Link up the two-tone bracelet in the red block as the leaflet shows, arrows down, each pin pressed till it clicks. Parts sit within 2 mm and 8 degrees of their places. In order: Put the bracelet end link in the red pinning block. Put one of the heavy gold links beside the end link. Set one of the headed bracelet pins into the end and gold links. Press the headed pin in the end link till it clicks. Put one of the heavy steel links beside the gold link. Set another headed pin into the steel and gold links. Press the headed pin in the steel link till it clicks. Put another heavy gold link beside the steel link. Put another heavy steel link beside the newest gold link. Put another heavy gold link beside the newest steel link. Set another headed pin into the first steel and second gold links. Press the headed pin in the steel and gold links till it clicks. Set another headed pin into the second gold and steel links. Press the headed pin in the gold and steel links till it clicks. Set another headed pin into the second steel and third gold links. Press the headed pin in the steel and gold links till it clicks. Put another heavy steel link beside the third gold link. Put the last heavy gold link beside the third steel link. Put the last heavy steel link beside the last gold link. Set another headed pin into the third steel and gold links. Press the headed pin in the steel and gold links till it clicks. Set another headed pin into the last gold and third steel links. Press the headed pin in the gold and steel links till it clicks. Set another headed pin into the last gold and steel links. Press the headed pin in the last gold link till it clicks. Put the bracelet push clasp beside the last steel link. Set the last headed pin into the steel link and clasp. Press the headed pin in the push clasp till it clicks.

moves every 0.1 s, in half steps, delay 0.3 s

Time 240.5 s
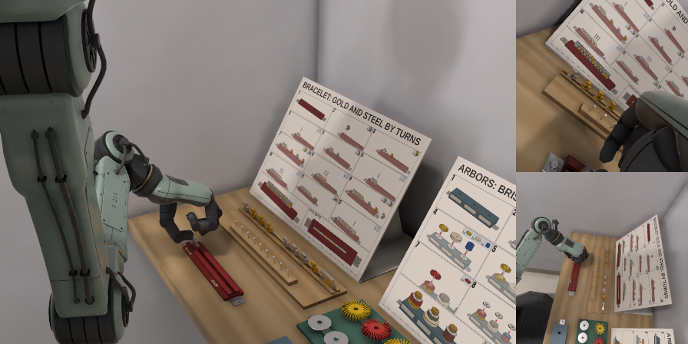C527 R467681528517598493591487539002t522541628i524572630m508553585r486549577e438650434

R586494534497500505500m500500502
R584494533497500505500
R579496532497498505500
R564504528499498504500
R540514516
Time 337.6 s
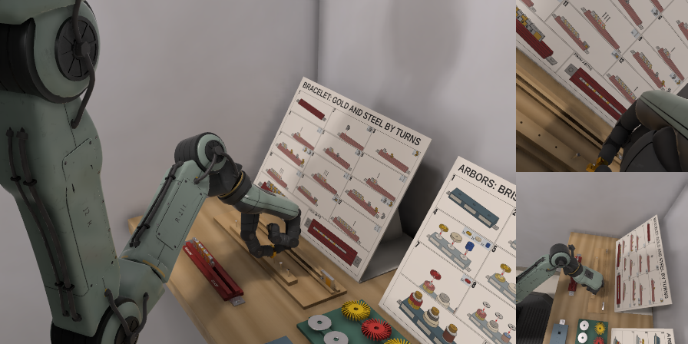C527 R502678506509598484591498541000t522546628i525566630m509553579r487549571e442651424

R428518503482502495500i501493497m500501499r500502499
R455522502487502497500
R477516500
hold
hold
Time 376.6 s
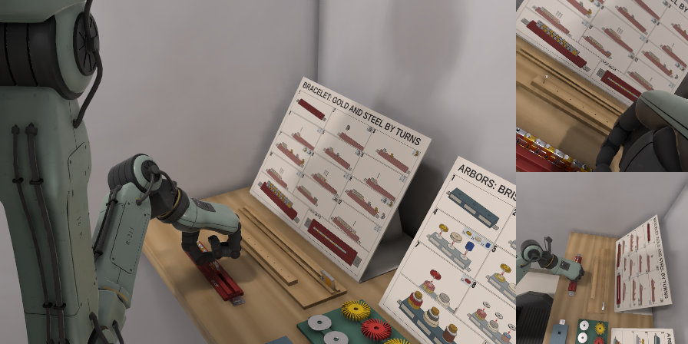C527 R477681507507600505592492539000t522547629i526562631m508553583r487550573e438651406

Rt500498500i500502500
Rt500498500i500503500m500500501r500500501
Rt500494500i499507500m500500504r500499504
Ri499508500m500500505r500499505
Rm500500505
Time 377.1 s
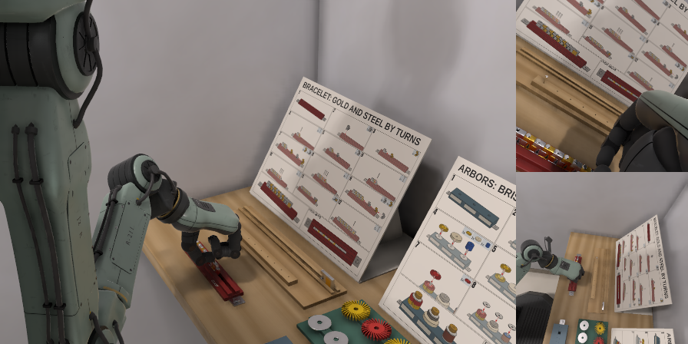C527 R477681507507600505592492539000t522546629i526564631m508553583r487550573e438651406

Rt500499500r500500503
hold
R500492500498500501500
R503486503496500501500
R511490509496500501500
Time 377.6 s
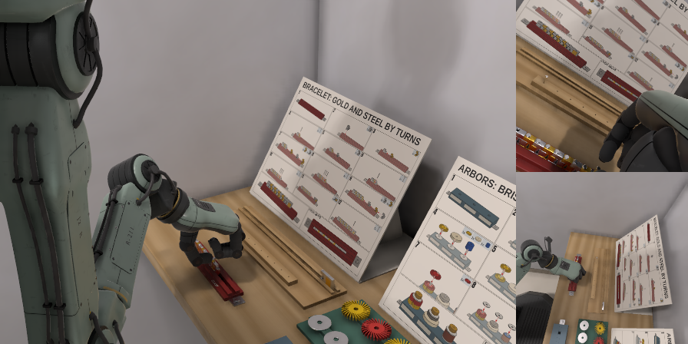C527 R477681507507600505592491539004t522540629i525572631m508553589r487549578e438651406

R518496512
R515502510
R508506506
R502510501
R500514500
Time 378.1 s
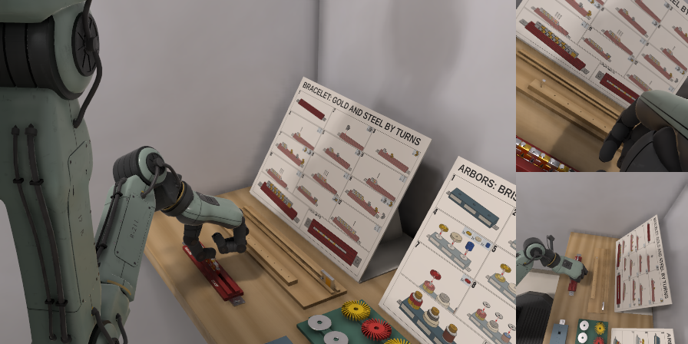C527 R479679508506600503592493539003t522540629i525572631m508553589r487549579e438651410

R500514500
R500514500
R500516500
R500518500m500500501
R500520500t500497503
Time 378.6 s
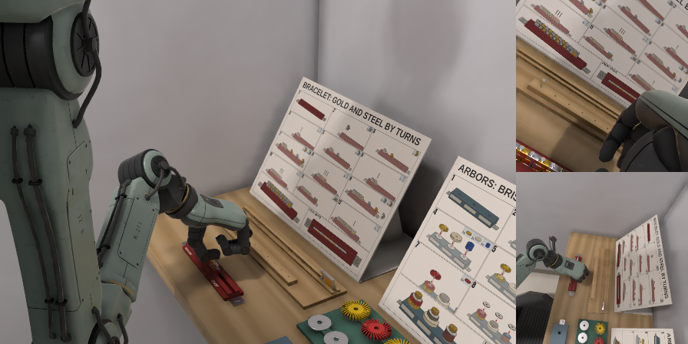C527 R480681509506600503592493539002t522542627i525572631m508553589r487549579e438651410

R500518500t500496504
Rt500496504
Rt500496504
R499510498t500495504
hold
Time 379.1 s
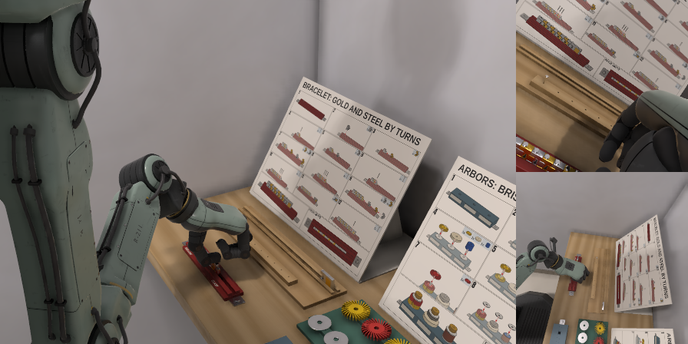C527 R480684510506600503592493539001t522543627i525572631m508553590r487549579e438651410

R502506499
R512488497t501495505
R527470493496500499500
R559472488494500500500t500499501
R586484482491500498500t500502498
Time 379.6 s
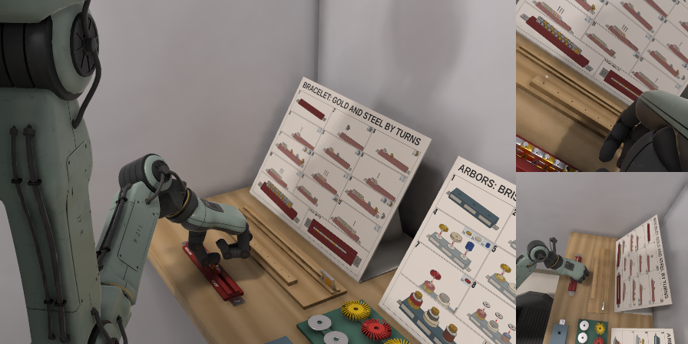C527 R480683510506600503592493539002t522541628i525572631m508553590r487549579e438651410

R598494479491500498500t499503497
R600496478491500498500
R602494478491500498500
R600494478491498498500t500501499
R596496480491498496500
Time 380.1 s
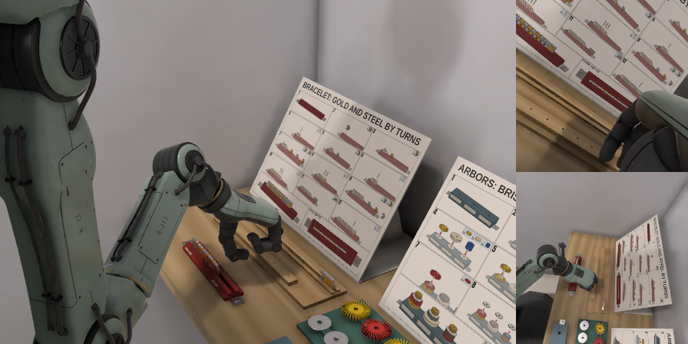C527 R497679505506600497592496540005t522539630i525572631m508553590r487549579e438652416

R590498481491500496500
R567508486493500498500
R539518491
R516514498
R504504501499500498500
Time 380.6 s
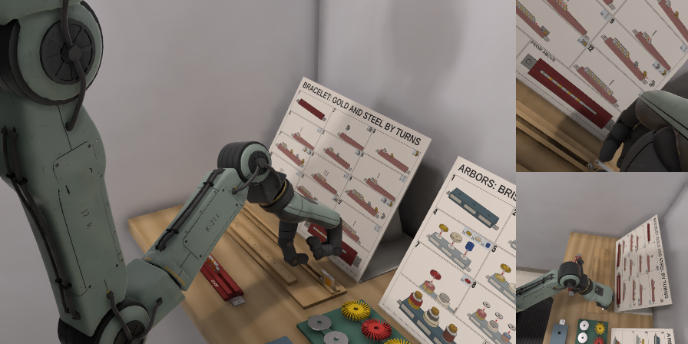C527 R524678499506599489591499541003t522541629i525572631m508553590r487549579e445651425

R500500500
hold
R500502500
R500516500
R498530501
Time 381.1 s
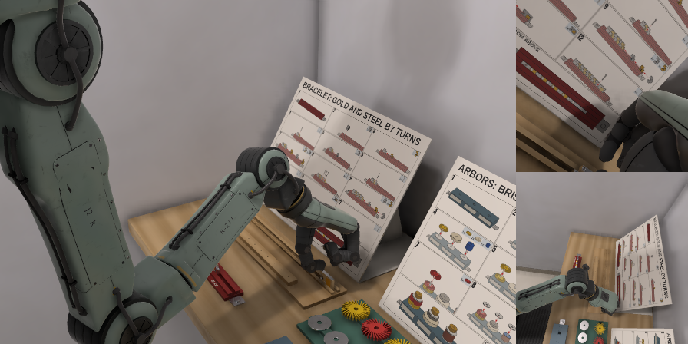C527 R529680498507599487591499541003t522541629i525572631m508553590r487549579e447651427

R498530501
R500524500
R500514500
hold
hold
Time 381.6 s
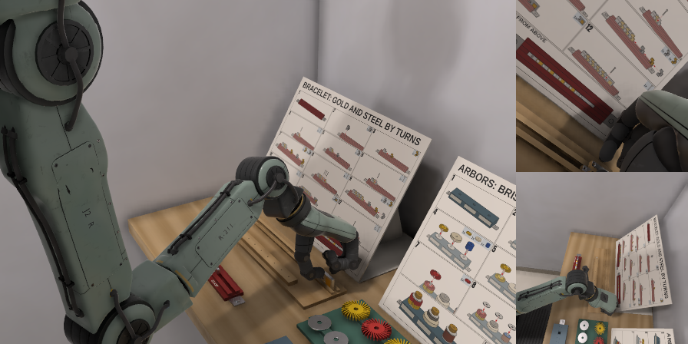C527 R529685498507599487591499541003t522541629i525572631m508553590r487549579e446651425

hold
Rt500503500i500496500
Rt500504500i500495500
Rt500504500i500495500
Rt500504500i500495500
Rt500503500i500495500
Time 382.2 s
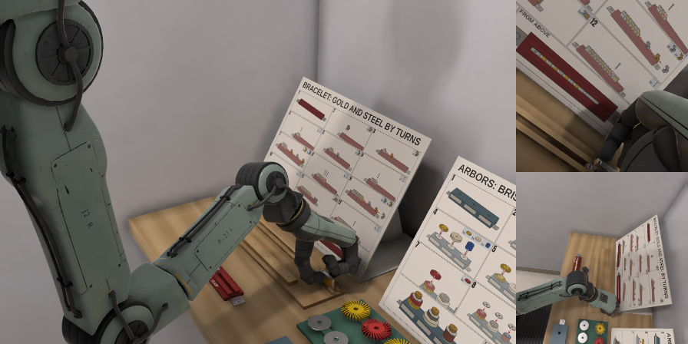C527 R529687498507599487591499541002t522541629i525572631m508553590r487549579e446651425

Rt500500499i500499499
Rt501502498i501497497m500500498r500500498
Rt501505496i501495495m500499496r500500496
R500486500t501506497i501494497
R498460501t501506497i501494497m500500496r500500496
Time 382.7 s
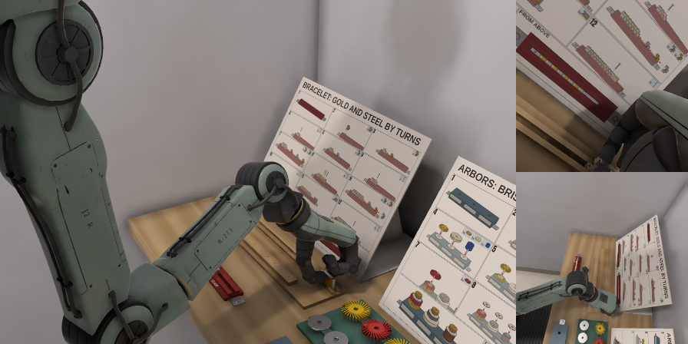C527 R529687498507599487591499541000t522545629i525566632m508553590r487549579e446651425

R475452501m500500496r500500497
R435466504m500500496r500500497
R405484503498500499500m500500496r500501497
R395494504496500499500m500500496r500501497
R398502506491502498500
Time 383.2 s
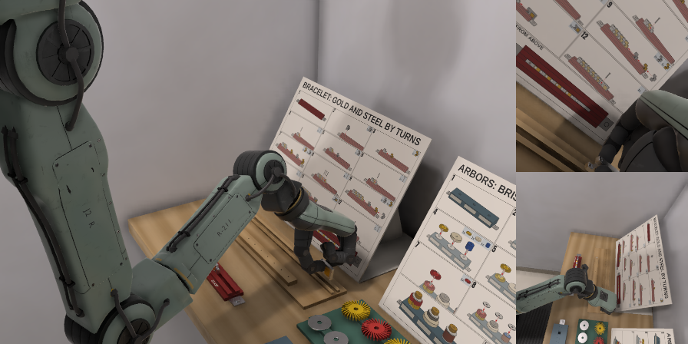C527 R527680498507599487591499541000t522545628i525566630m508553584r487549574e446651425

R404508506484502494500m500500496r500501497
R407510507479502493500
R407510507479502493500
R411512508479502493500m500502498r500501498
R433520506484502494500
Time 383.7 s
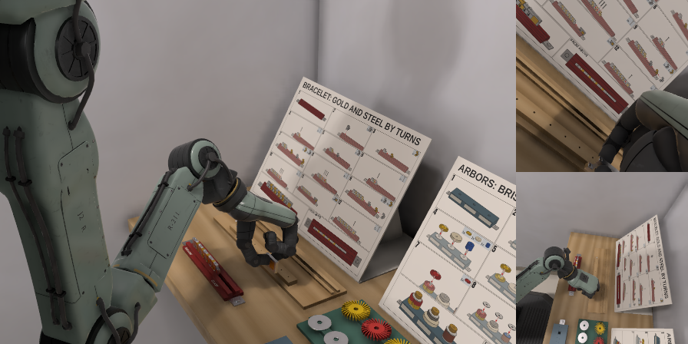C527 R501679499511598481591498540000t522545628i525566630m508552579r487550570e440652419

R459522503489502499500
R482516501
R494504500498500501500
R498500501
hold
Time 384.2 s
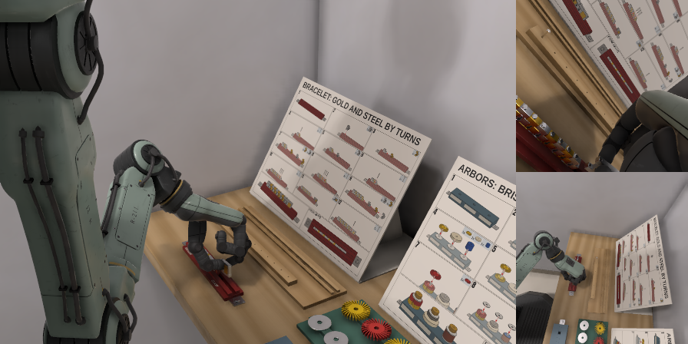C527 R481683500517592466592498539000t522545628i525566630m508554575r487551567e439652421

R500502500
R501506502498500501500
R501510502
R501508504499500498500
R502506501503498495500
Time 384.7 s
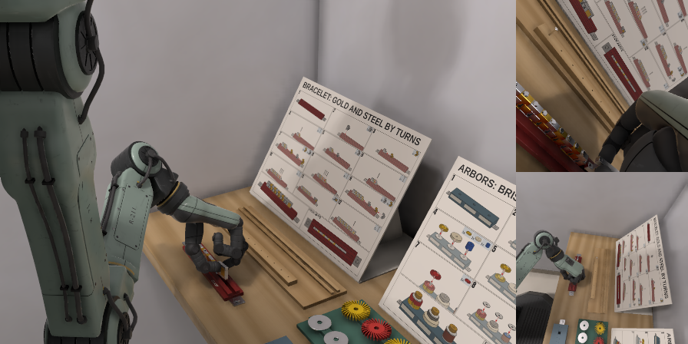C527 R480683500517592465592498539000t522545628i525566630m508554575r487551567e439652422

R500504500513496494500
R497506497522496496500
R498506494525498499500
R500506494523500502500
R500506494524500504500
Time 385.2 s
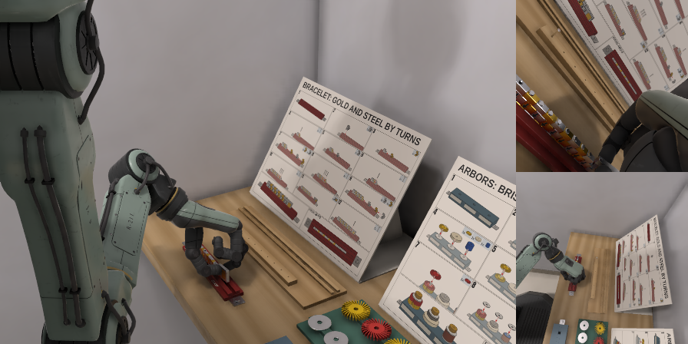C527 R481685501520593470591493541000t522545628i525566630m508554575r487551567e439652420

R499506496522500504500
R496504501513500503500
R494502508
R493500510
R494500510
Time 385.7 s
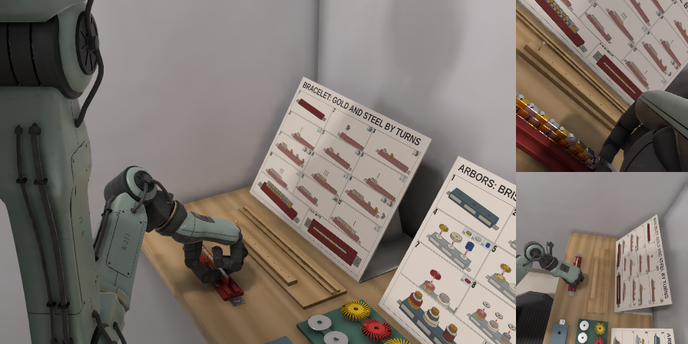C527 R480687501518598491591487539000t522545627i525566630m508554575r487551567e438651407

R497500505
hold
hold
Rt501504498i501496498
Rt500501500i500499500
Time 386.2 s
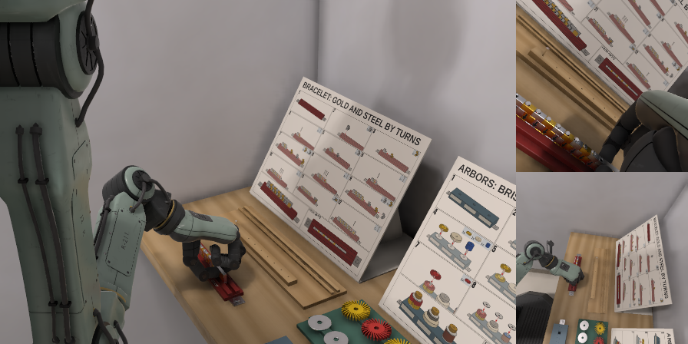C527 R479687503518598491591486538000t522545627i525566630m508554575r487551567e439651408

Rt500499500i500501500
hold
Rt500499500i500501500
Rt500499500i500501500
Rt500496500i499503500
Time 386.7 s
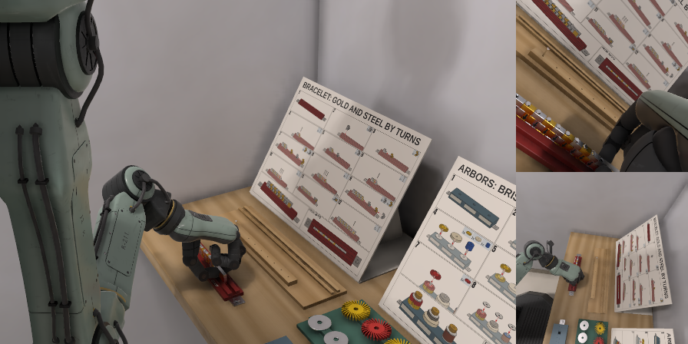C527 R479687503518598491591487539000t522545628i525567631m508554575r487551567e439651408

hold
Rt501498500i500503500m500499503r500499502
Ri500502500m500498508r500498506
R500494500t501500501m500498509
R501472502t500500501m500499509r500499507
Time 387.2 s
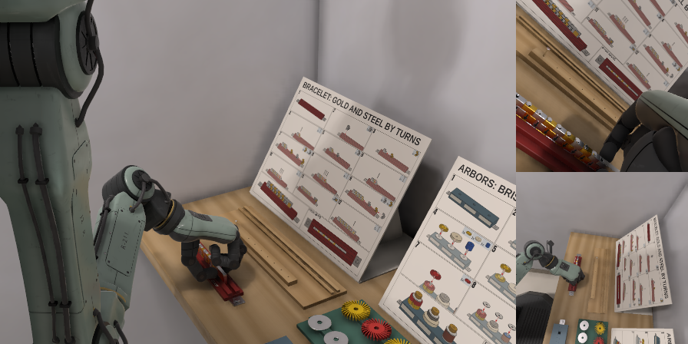C527 R479687503518598491591487539003t522541628i524570631m508554575r487551567e439651408

R501452512501500502500m500500506r500499507
R505456542503498503500m500500504r500499506
R513470575506498507500m500500503
R514482589506498507500
R516486593506498507500r500500501
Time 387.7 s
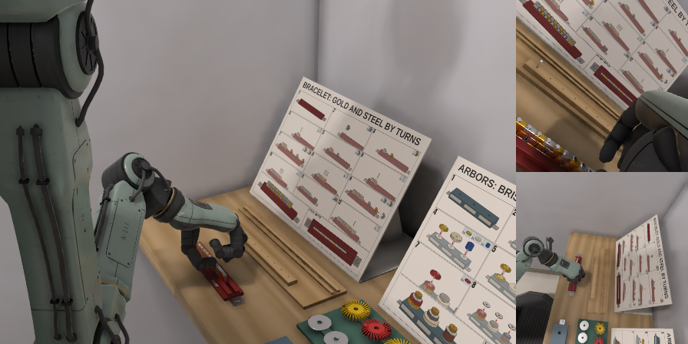C527 R479680505517598492591487539002t522541629i524572631m508552587r487549577e439651410

R515488591508498508500
R514488589508498508500
R513488586508498506500
R511492578508498506500
R507506556
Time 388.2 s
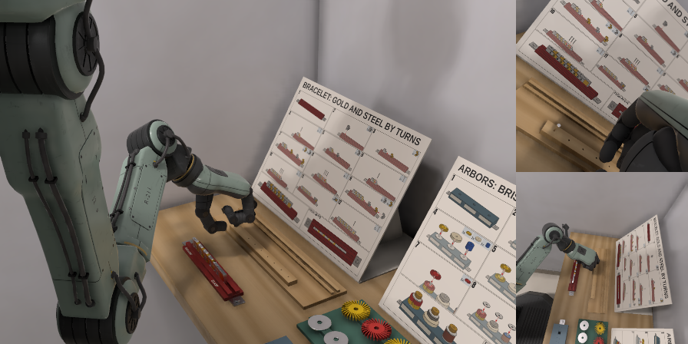C527 R483676530510599498591491540002t522541629i524572631m508552590r487548580e441651432

R505516532505500503500
R501512512
hold
hold
hold
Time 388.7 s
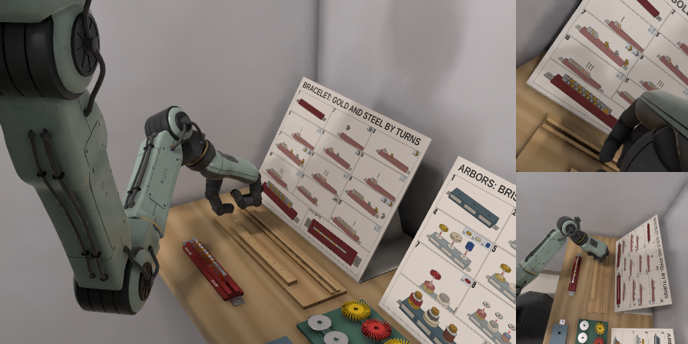C527 R486677546506600502591494540002t522541629i524572631m508552590r487548580e444647447

R500518500
R498534501
R498536501
R500526500
R500514500
